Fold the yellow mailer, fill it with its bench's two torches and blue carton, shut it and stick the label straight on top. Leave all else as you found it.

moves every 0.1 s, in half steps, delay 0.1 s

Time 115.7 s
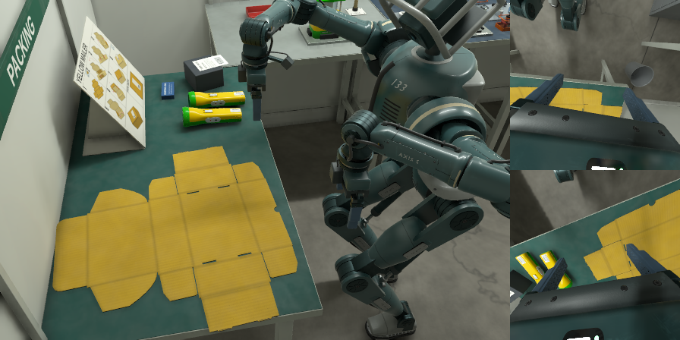C542 R500687518500600501505501400110e533645584 L551696431499600500506500400110e615644390

hold
R500496500 L500496500
R500486500e500486500 L500484500e500486500
R500470500e500470500 L500470500e500470500
R500456500e500458500 L500458500e500458500
R500448500e501454498 L500448500e501452503
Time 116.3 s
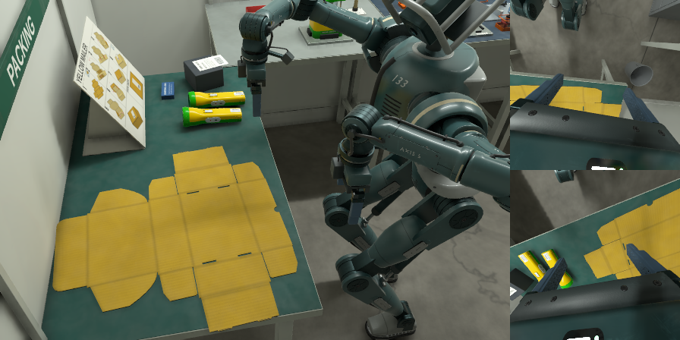C542 R500684518500600501505501400110e533641584 L551692431499600500506500400110e615641391

R500452500e501456498 L500452500e501454503
R500458500e500458500 L500458500e500458500
R500458500e500458500 L500458500e500458500
R500458500e500458500 L500458500e500458500
R500460500e500460500 L500460500e500460500
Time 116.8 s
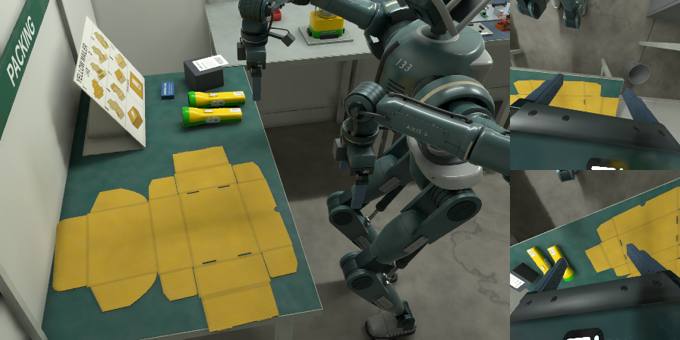C542 R500670518500600501505501400110e533630584 L551679431499600500506500400110e615629391

R500460500e500460500 L500460500e500460500
R500460500e500460500 L500462500e500460500
R500460500e500460500 L500462500e500460500
R500464500e500460500 L500464500e500462500
R500470500e499464502 L500470500e499466497
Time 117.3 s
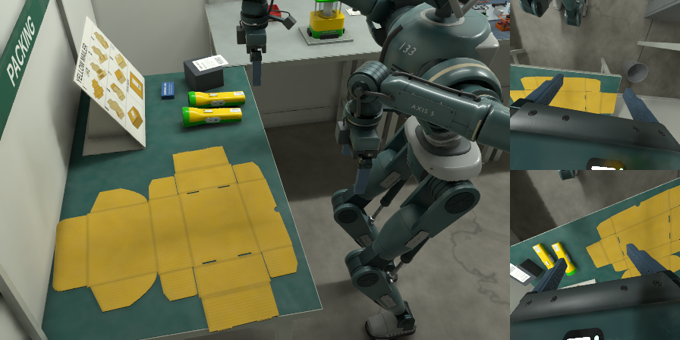C542 R500660518500600501505501400110e533619584 L551668431499600500506500400110e615618391

R500482500e498476503 L500482500e498478496
Le499492497
R500502500 L500500500
hold
hold
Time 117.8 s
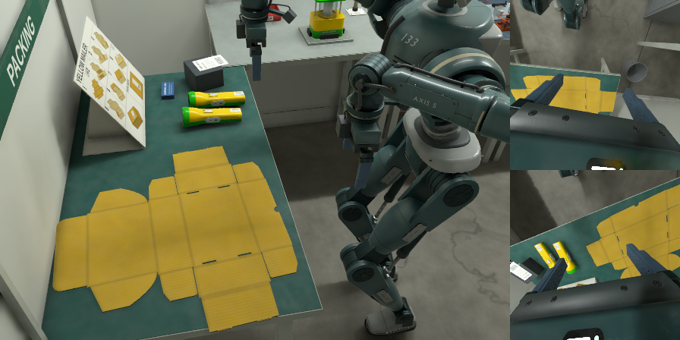C542 R500657518500600501505501400110e533614584 L551665431499600500506500400110e615614390

hold
B501502501
B504508505
B508515510
B511523514
B513528517
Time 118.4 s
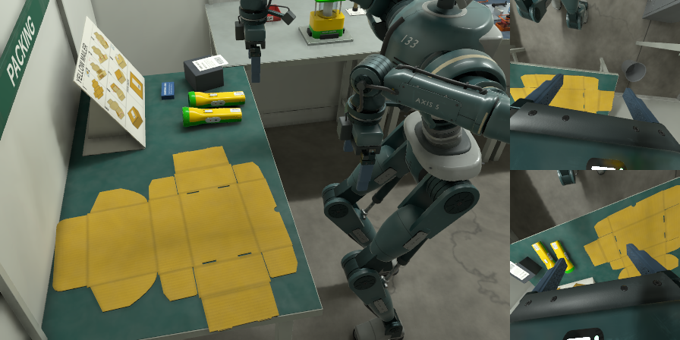C542 R499657515500600500506500400110e531614580 L551665429499600500507500400110e615614387

B515532519
B516533520
B516533520
B515530518
B513526516
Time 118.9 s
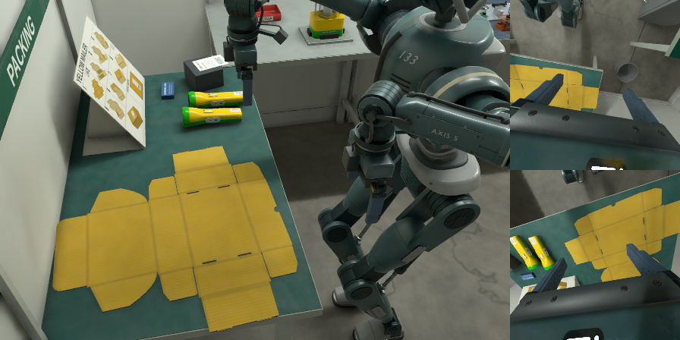C542 R493657488500600501514501401110e520614556 L551665406499600500514500401110e618614370

B509519512
B505512508
hold
hold
hold
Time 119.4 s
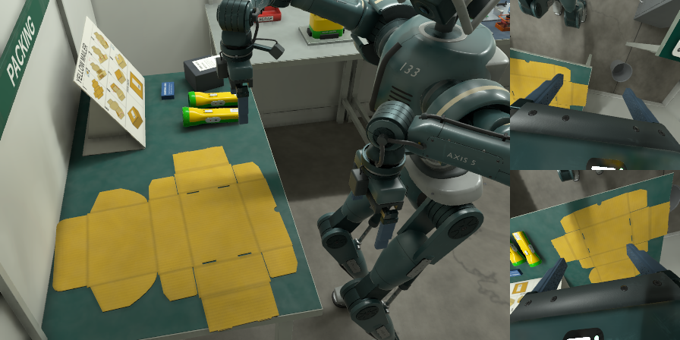C542 R491657473500600501518501402110e515614543 L552665394499600500518501402110e620614361

hold
hold
hold
hold
hold
L499500497
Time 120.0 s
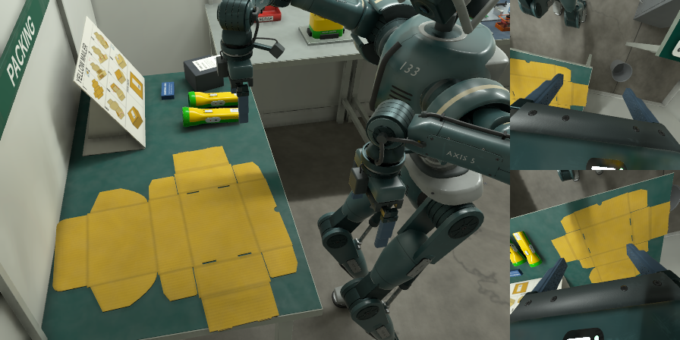C542 R491657474500600501517501402110e515614544 L552665394499600500518500402110e620614361

L495502493503496502500
L489506487506492506500
L484508479509490508500e512530491
L480512475511490509500e511536490
L475518472513488510500e510546487
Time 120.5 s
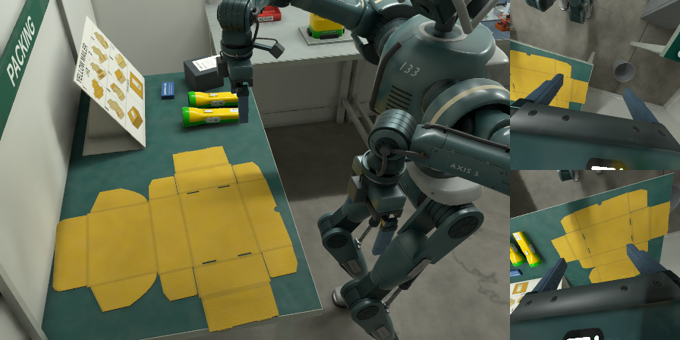C542 R491657474500600501517501402110e515614544 L549666391495600505523506403110e621618360

L469524470515486511500e506558485
L463530472516486512500e501562487
L457536475516488512500e489570487
L451542481516490509500e475572488
L443546490514494508500e466574492
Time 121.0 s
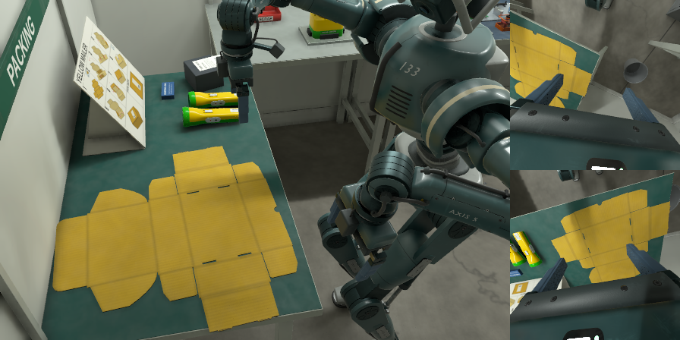C542 R491657474500600501517501402110e515614544 L540674383484597518533523408110e621633356

Re500500500 L438548499512498507500e455566494
L433548507510500506500e444554497
L423546517506504506500e433550500
L425546526502506504500e428540504
L430538529498508503500e428530509
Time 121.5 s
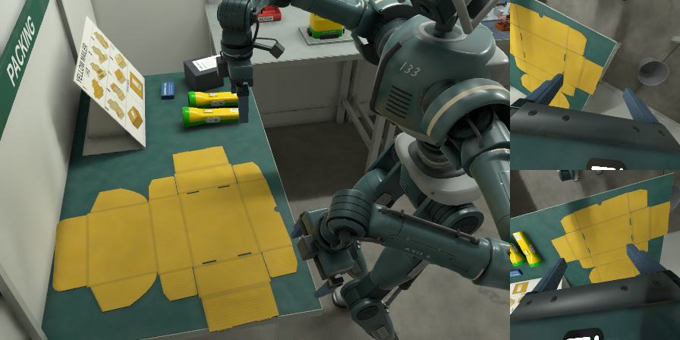C542 R491657474500600501517501402110e515614544 L522686385479594527531533411110e608650355

L433530531494510503500e431520511
L438524531492510502500e433506512
L444518528489510503500e436498514
L452512523489510503500e446494513
L461508519490508501500e456492512
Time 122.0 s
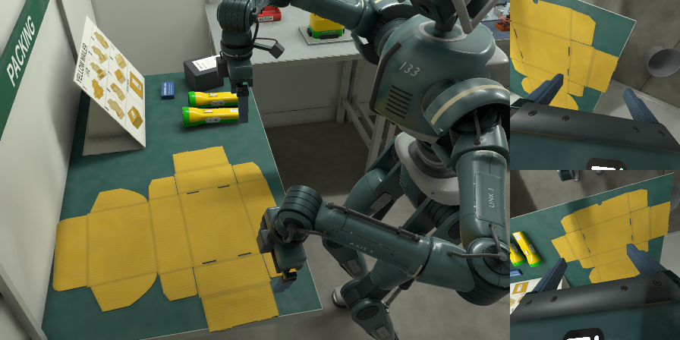C542 R491657474500600501517501402110e515614543 L507693392480595524523528407110e590654358

L471506513492506502500e466496510
L481502510495504501500e480496507
L491502504e489494503
L496500500499500502500
L500500500
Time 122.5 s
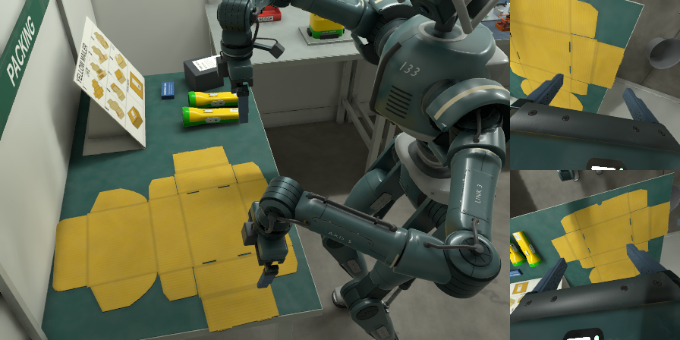C542 R491657474500600501517501402110e515614543 L500694396480596519518522404110e581653360

hold
hold
hold
R502502497498500499500
R505502491495502497500
R509504484491504495500e499500502
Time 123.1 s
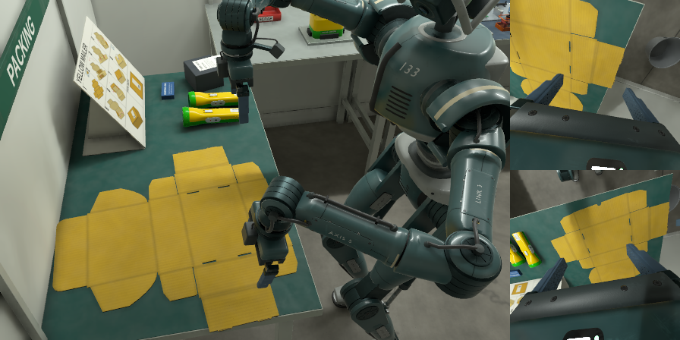C542 R491657473500600500517500402110e515614543 L500694396479596518518522404110e582652360

R514508476489506491500e500498500
R519508467484506488500e498502499
R522508458480510483500e498506499
R526506451474512480500e497506501
R531502444472516477500e497508501
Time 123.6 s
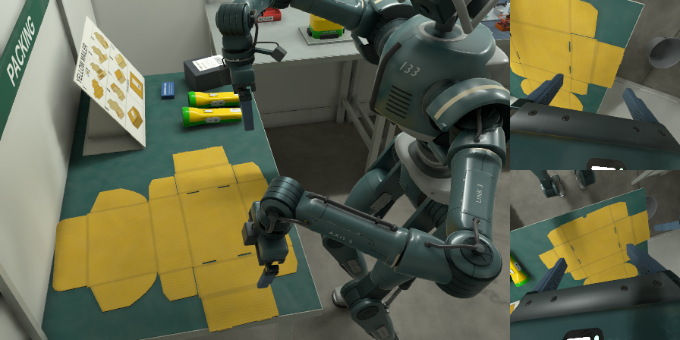C542 R495658466509599488511487402110e515615543 L500694396479596518518522404110e582652360

R534496439469520473500e497508501
R535492432467524469500e497508501
R535484428466528464500e496510502
R532476426464532458500e495514501
R524466424464536454500e496514500
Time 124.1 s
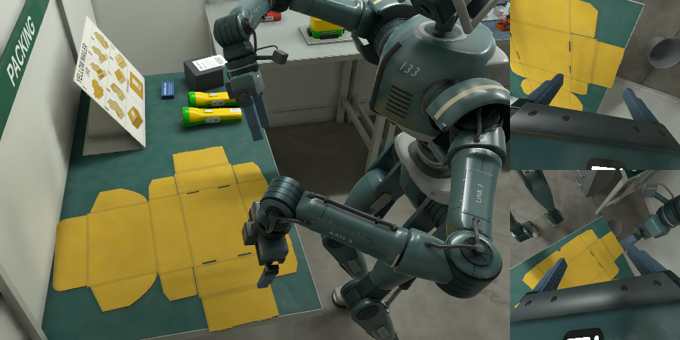C542 R505656447529584454481458412110e514617543 L500694396479596518518522404110e582652360

R514458425465542449500e496514502
R502452425463548444500e495514501
R486448429465552438500e495516504
R466446436468556432500e495516501
R444448444472560428500e496516502
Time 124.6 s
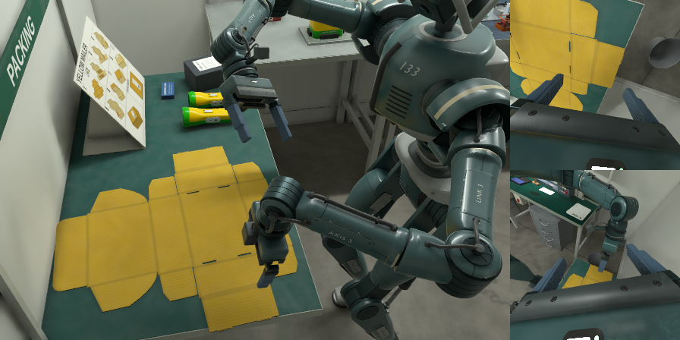C542 R505645427534545417426458447110e513620543 L500694396479596518518522404110e582652360

R426458457474562425500e496516500
R407472469475566420500e496518502
R391488485477570420500e495518504
R381504502483572418500e497514505
R377524523486574420500e497508505
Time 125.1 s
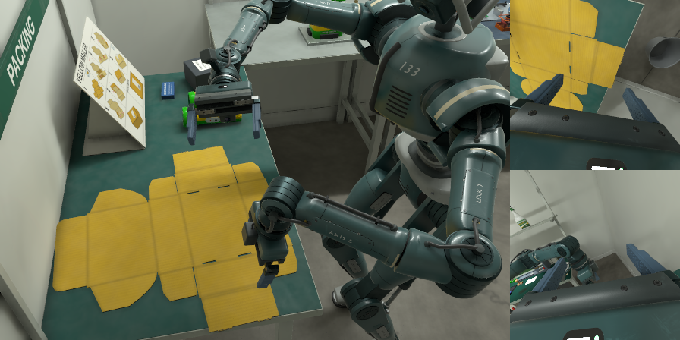C542 R485637419502513401401511500110e512624543 L500694396479596518518522404110e582652360

R382542540491574423500e499504506
R391562557497572426500e500498507
R406576570500570428500e500498507
R424588583506570430500e501498510
R448604593510568427500e500498507
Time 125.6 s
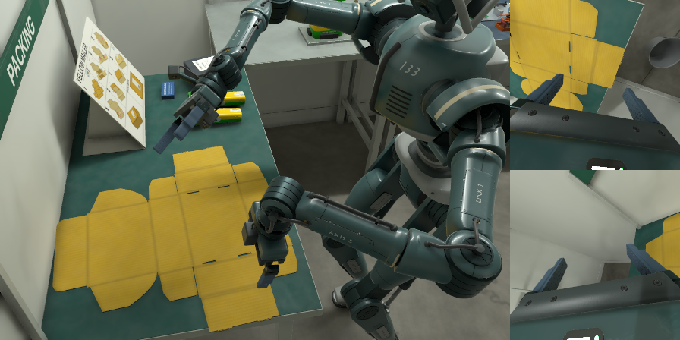C542 R454652432446528421458572554110e512625545 L500694396479596518518522404110e582652360

R472612604509570422500e501496510
R491610615501578415500e501498514
R504594616487586411500e499508522
R509570600474588418500e498514527
R506546580469584431500
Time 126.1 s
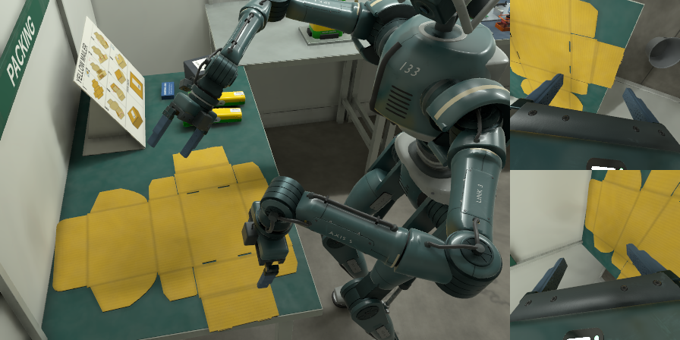C542 R449678461443573461556569546110e512626549 L500694396479596518518522404110e582652360

R505530568469580442500
R504524560469576450500
R507520555471572455500
R509520552474570457500
R512518546478568459500
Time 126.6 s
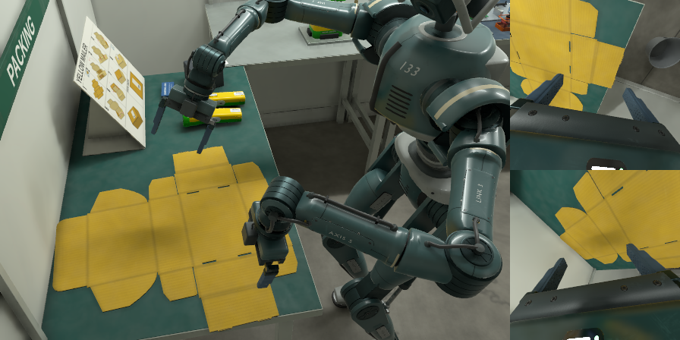C542 R451686478460587472591533474110e512630557 L500694396479596518518522404110e582652360

R513514542481564461500
R514514540484558463500
R514512536487554467500
R513510533488550470500e502518517
R512508530490546473500e503516518
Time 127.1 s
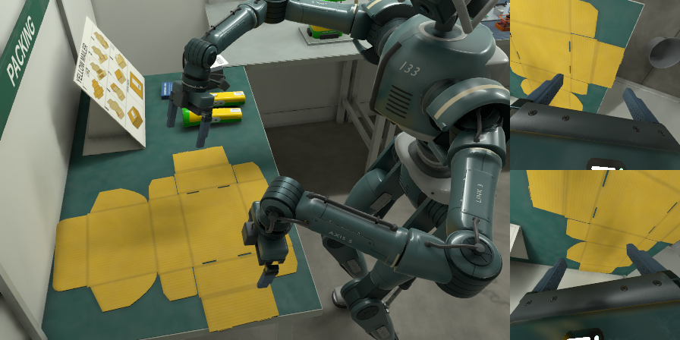C542 R455690489476594475567498426110e513633562 L500694396479596518518522404110e582652360

R512506528492540474500e504512516
R512504523494534478500e501508510
R511504518495530481500e503508511
R510504515496526484500e502504508
R506502513497520489500e502504508
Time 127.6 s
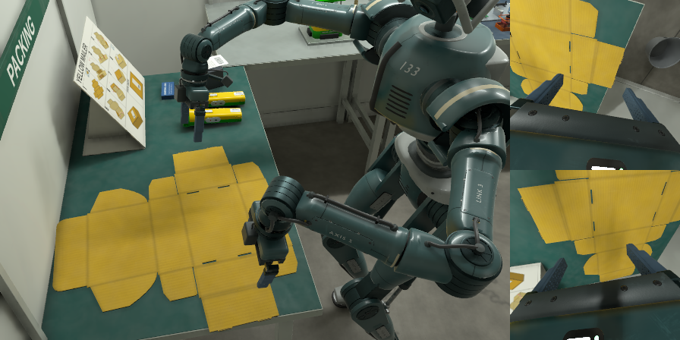C542 R458691495488596475537481409110e513637566 L500694396479596518518522404110e582652360

R506500510498514492500
R504500505499508495500
hold
hold
R488514505499500502488 L484512500500500500488
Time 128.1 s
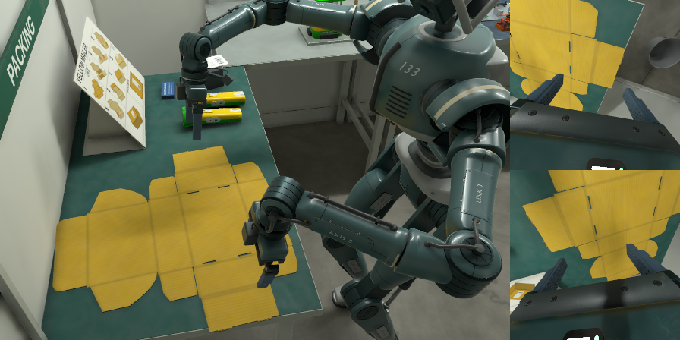C542 R459691497490596475527478406110e514637567 L500694396479596518518522404110e582652360

R476526509495500504476 L466522499502500501476
R471532511494498506500 L459528499502500504500
R471530511493498508475 L460528497502500504472
R472528512495498509500 L463528497502500504500
R472530512496498507481 L460528497502500504478
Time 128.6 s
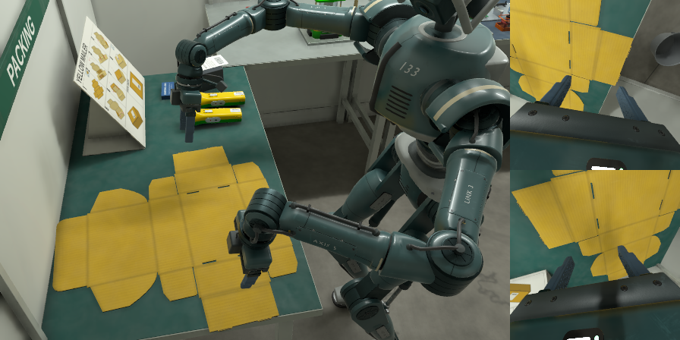C542 R453698499486595470529475408076e514641568 L491700395477595520518524405079e577655362

R471530511494498506500 L460526497502498504500
R472528509493498508484 L459526499502498504483
R472528509493500508500 L462526498502500504500
R471528511496500507484 L462528498502500504484
R473530510496498507500 L460526497502500504500
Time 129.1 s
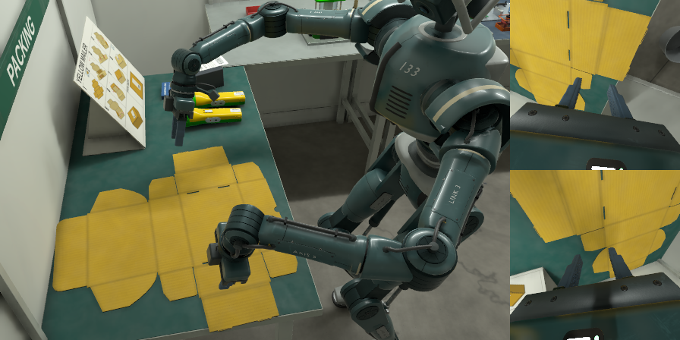C542 R446705502481592466532473409049e514647568 L482707395475594522517527405049e569659367

R473530510493498508484 L460526497504500505485
R472530512493498508500 L460526497
R471528511496500507484 L459526499502498504484
R472528509496500507500 L459526499502498504500
R472528509493498508484 L462526498502500504484
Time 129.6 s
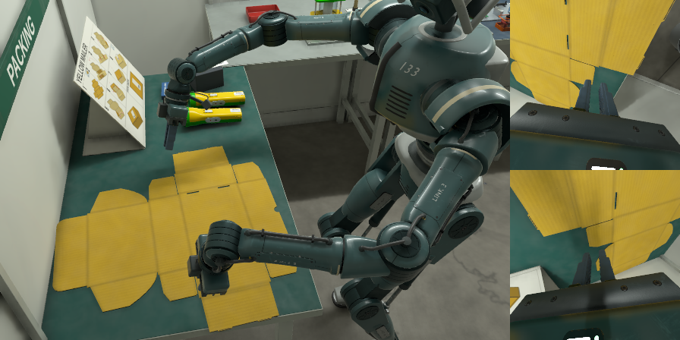C542 R438714505476589461535471411012e514653566 L470714394472593525517531406012e562662373

R472530512493498508500 L462526498502500504500
R473528510494498506500 L463524497502500504500
R483518506 L476516498
hold
hold
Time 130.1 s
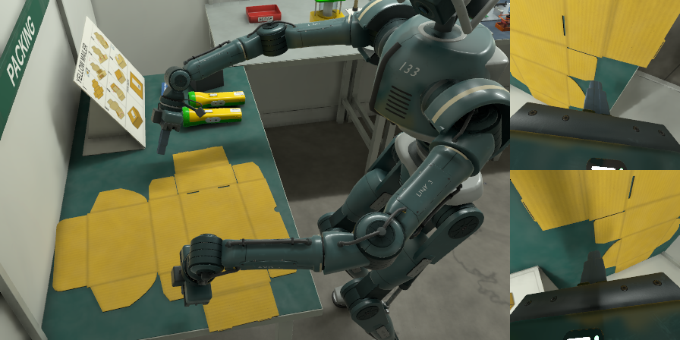C542 R432720507473586457538468413000e514659563 L462720394470591527516533407000e554665381

hold
R504528500 L504530498
R510558503e507520500 L509556496
R513572505500502500500 L509566496
R510562506 L507554495
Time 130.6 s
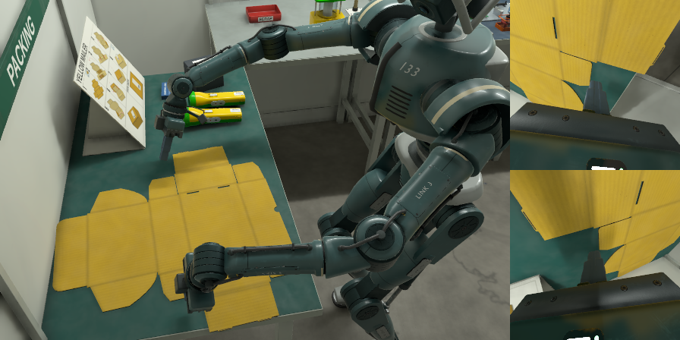C542 R433726507473586457538468413000e514661562 L463726393470591527516533407000e554667382

R508550502 L505542499
R503534502 L504532498
R502518501 L500518500
hold
hold
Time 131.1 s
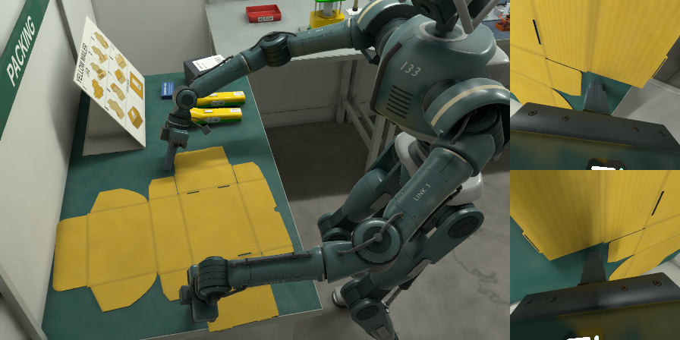C542 R435736508472586457537468413000e516666561 L464735393469591527516533407000e555671384

R514508504 L514506504e515498483
R530506508 L530506508e534500466
R554506515 L549506512e546504457
R571506518501502498500 L559506514501502498500e549504457
R574506520501504498500 L561506515501504498500
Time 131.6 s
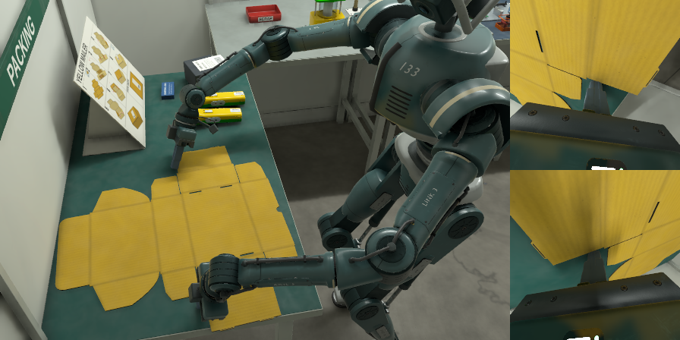C542 R442736510471585457537469413000e517665569 L470735394469591527516533407000e560671378

R575506518 L561506515
R575506518502504497500 L561506515500504496500
R575506518502504497500 L560506516500506496500
R573506517e527482548 L560506516
R573506517501502498500 L560506516501504498500
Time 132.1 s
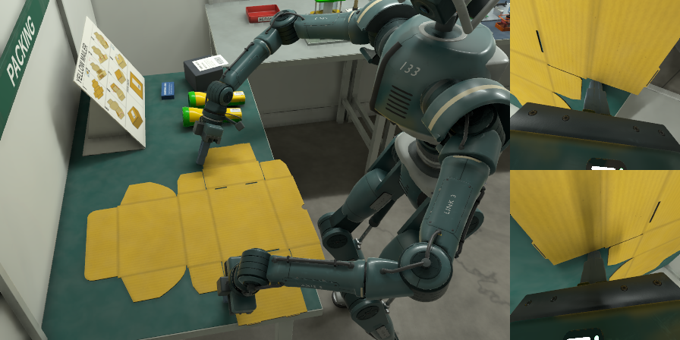C542 R460736514469586458534469411000e525661586 L485735398470591528512533406000e573671369

R575506518501504498500 L559506514501504498500
R575506518 L561506515499504497500
R572506519500504496500 L558504515501504498500
R569506517 L555504516501504498500
R547506511501502498500 L536504509
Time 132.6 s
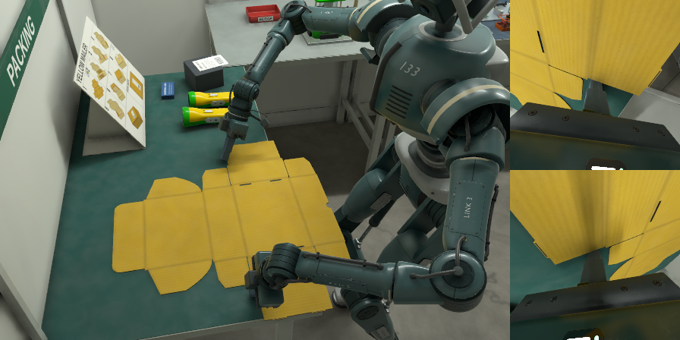C542 R476736518468585459531469410000e533659598 L498735401470591529510533406000e584669363

hold
hold
hold
R484486507496498491510 L504464509498500499513
R468470511487496486521 L510430522495500497525
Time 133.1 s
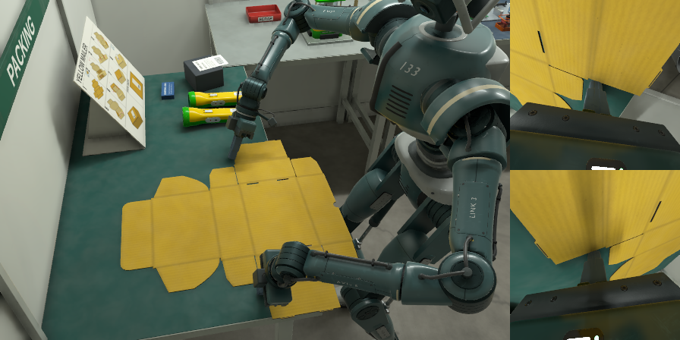C542 R482736520469586459531468410000e536659601 L503735403472591529509533406000e588668362

R463462508483496485500 L528438547489498498500
R473472498481496484518 L551474571486496496532
R482480492482496483500 L565496584483496497500e489500503
R486486487481496484512 L565500587483496497526
R491490488481496484500 L565500587483496497500
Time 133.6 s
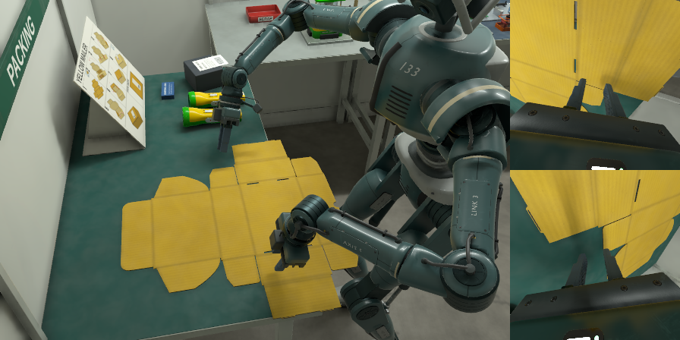C542 R475729520481583447528453416031e535657600 L512725416473594519512523403034e587665361

R492492486481496484512e491508488 L566500585484496495521
R493492484481494484500e488510484 L566502585484496495500
R493492484483494485512 L565502584484496495517
R495494485484496484500 L565506584483496497500
R494494487482496483512 L560514576485496498508
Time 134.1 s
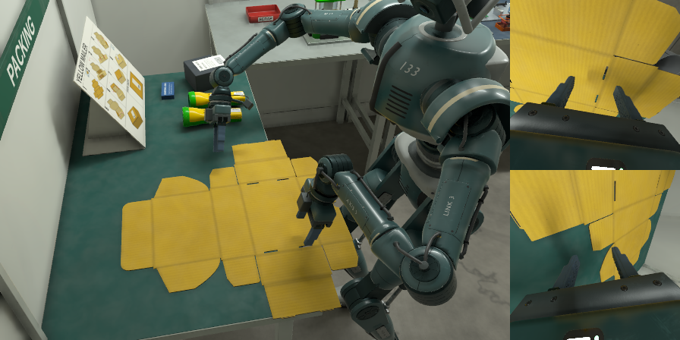C542 R473727516497573432523434428062e532661596 L531725441475597502516506402076e575673369

R495494485481496484500 L540538554490496497500
R495494485481496484512 L522560526495498497500
R495492485483496485500 L508558509
R492492486483496485512 L502542501
R494494487481496484500 L496530500
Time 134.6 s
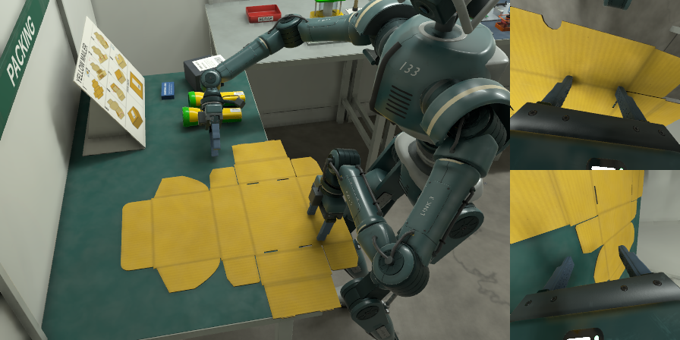C542 R471725513508562422515422439083e529666590 L539735451477597495518499402080e568684381

R495494481483496485500 L494530499
R504496458490498489500 L494520499
R515500435
R522502423
R520500426e486498480 L496496500500500500508
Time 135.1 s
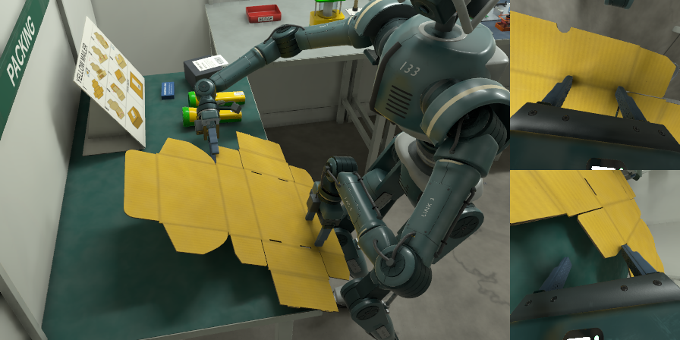C542 R473724501516552416508414449093e526671583 L538741451477597496518500402080e570686381

R511500453e490496485 L473474507e475486506
R503500483 L443452515500500500517e455476518
L416448521
L407464520
L437496512
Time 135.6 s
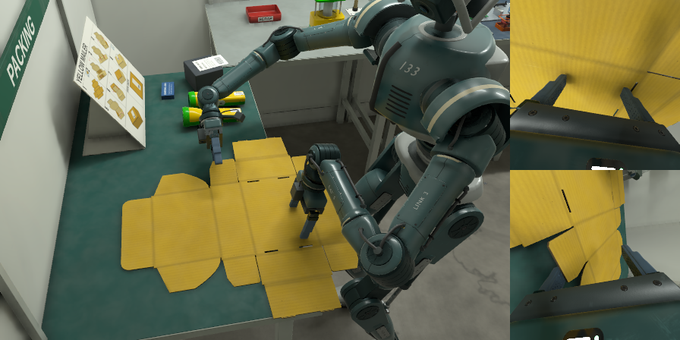C542 R475724493516552416508414449093e525671580 L525732454477597496518500402100e562682384

R500498500502498501489 L478524506
R500496496508498498500 L500536500
R501496491515500497481 L502536501
R502502489526500499500 L501528498
R501508491535498500483
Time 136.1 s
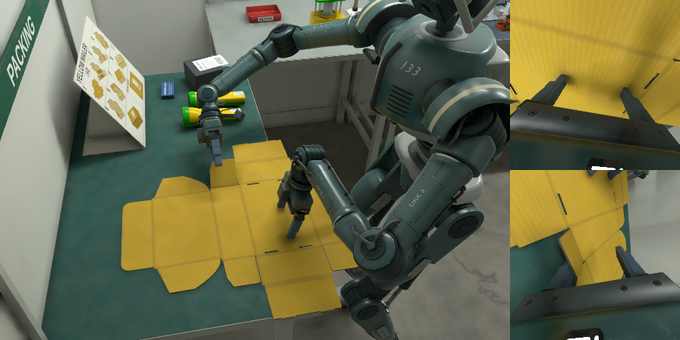C542 R475723492517558420508419442069e523669579 L519735456476597496518500402100e560683388

R501510491538498499500
R500510493537498501484
R501512494537496501500
R502510497537496501483
R502510497538496502500e475460455
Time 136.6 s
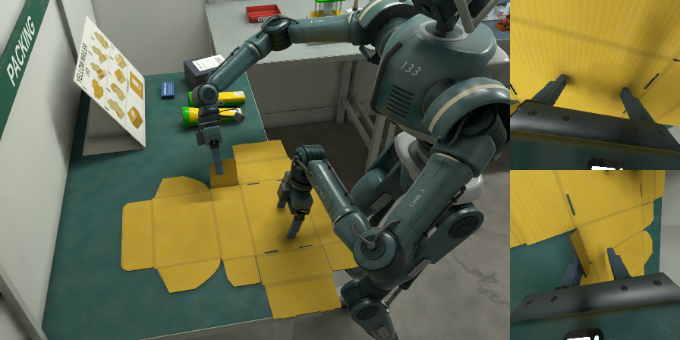C542 R476726491518581445510443419040e517659573 L519735456476597496518500402100e560683388

R501508498538496502483e477460452
R499508497537496501500e480466447
R500506500537496501485
R500506500537496501500
R500506500537494501489
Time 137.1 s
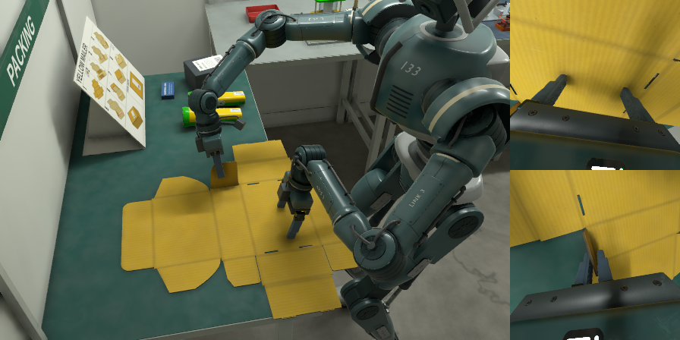C542 R476727491518595473514470405010e512650560 L519735456476597496518500402100e560683388

R502504497538494499500
R503504495535496500500
R501504498522498499500
R501506503509498496500
hold
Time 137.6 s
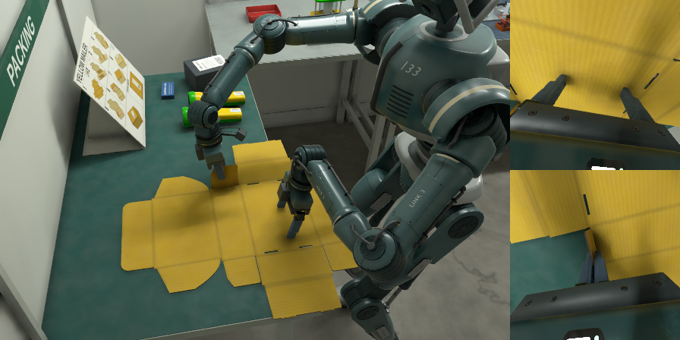C542 R476727490515599502518500402002e510647545 L519735456476597496518500402100e559683388

hold
R507498508500500512500
R513492510496500527500
R517488510496500535500e504454553
R519490511496500535500e505454542
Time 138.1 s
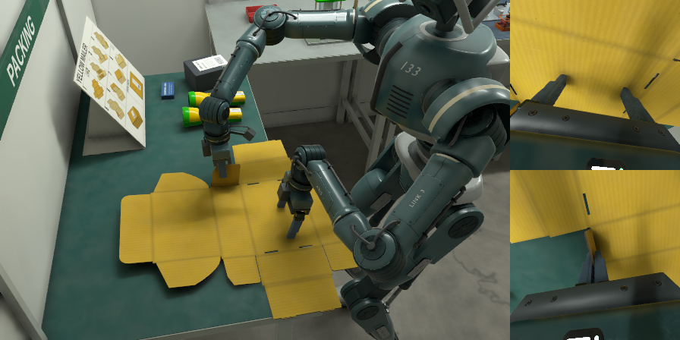C542 R478725490501600499518499402002e510643550 L519735456476597496518500402100e559683388

R519492511496500535500e508454535
R523492511497500533500e507464527
R533494510500502523500e505474515
R545496510505506512500
R559504509508508498500
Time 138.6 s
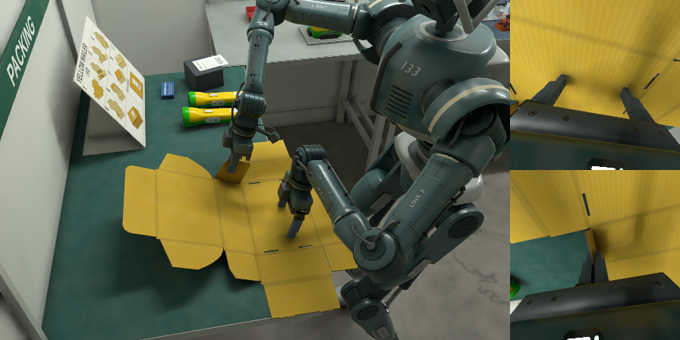C542 R483722492471596496516501401002e512633558 L520735456476597496517500401100e560683387

R570512504507508488500
R577522499501510482500
R579536500498510480500 L496526495499496502500
R573552498492512479500
R562560497484510479500e499540513
